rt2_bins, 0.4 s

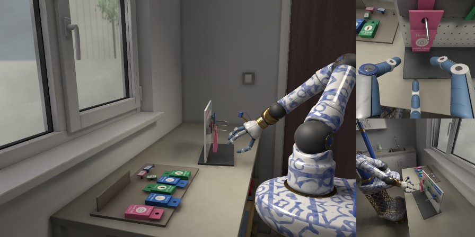R 360 -328 948, 76 8 -65, -21 -91 -36, 70, tips 0 -44 146, 37 21 146, -36 21 146. Base. Camera 174 983 1351, 32 -92 -21, -95 -33 -2

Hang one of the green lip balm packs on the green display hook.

0 109 182 148 122 184 125 122 128 127 128 128 128 128 128 128 128 128 128 128
